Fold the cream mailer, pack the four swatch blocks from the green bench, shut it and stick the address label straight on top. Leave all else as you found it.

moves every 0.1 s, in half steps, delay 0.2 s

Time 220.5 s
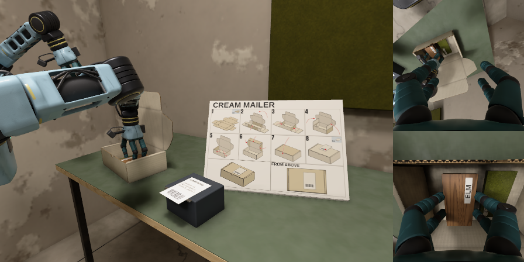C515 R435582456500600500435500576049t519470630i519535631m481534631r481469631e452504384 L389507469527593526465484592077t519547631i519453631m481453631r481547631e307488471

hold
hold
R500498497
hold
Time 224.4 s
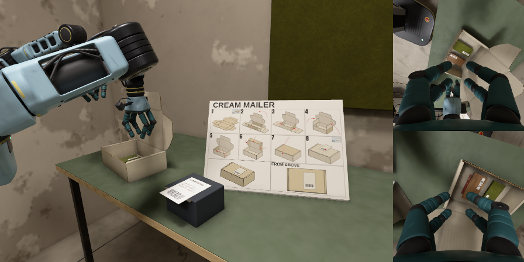C515 R447551444500600504409498541028t519477631i519521630m481521630r481479630e465489367 L404521463518598503534491594027t519522630i519480630m481479629r481521630e321486475

R541466455503454500500 L535528483497544512500
R541468455503452500500 L532528483496542511500r500501500
R541466455503452500500 L521520488498530507500
R541466455502452499500
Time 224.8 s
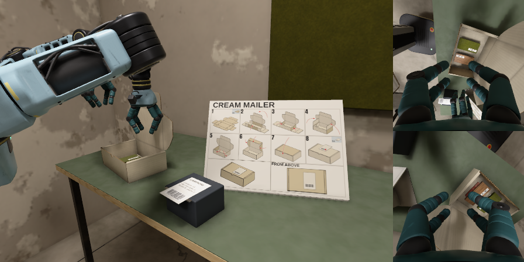C515 R454546436499600505401498514034t519475631i519525631m481525631r481475631e470488358 L410526460510599497558497581034t519525631i519475631m481475631r481524631e331487476

R541466455502454499500
R540466457502454499500
R541466455502454499500
R541466455502452499500
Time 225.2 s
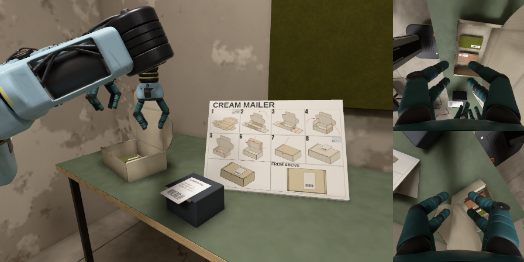C515 R461540429497600506401498485034t519475631i519525631m481525631r481475631e474488350 L412528459506600494568500573034t519525631i519475631m481475631r481525631e335487477

R541466455502452499500
R540466457502454499500
R540466457502454499500
R538468458502456499500
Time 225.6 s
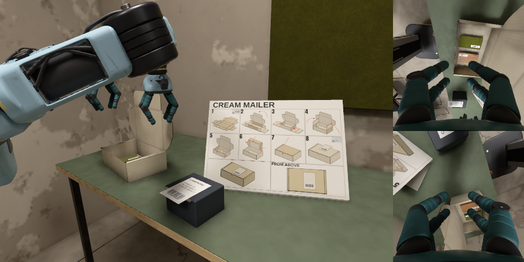C515 R469534421496600507409499458034t519475631i519525631m481525631r481475631e477488342 L412528459506600494568500573034t519525631i519475631m481475631r481525631e335487477

R527478469502468499500
hold
hold
hold
